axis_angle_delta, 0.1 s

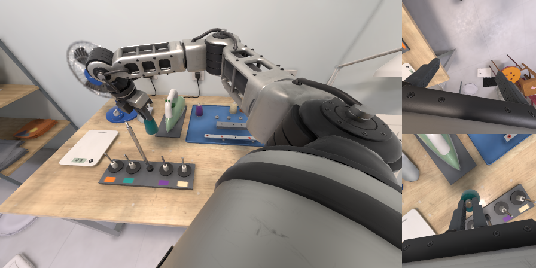R 503 -247 209, 6 -30 -95, -98 -21 0, 14. L 400 366 396, 0 0 -100, 0 100 0, 110. Base. Head -51 45. Camera 91 -63 521, 44 -55 -71, -78 -63 0

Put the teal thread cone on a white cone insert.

right position: 1.4 4.7 1.8; rotation: 0.06 -0.07 1.00 3.5; gripper: 0.0
left position: 0.0 0.0 0.0
base: 0.0 0.0 0.0
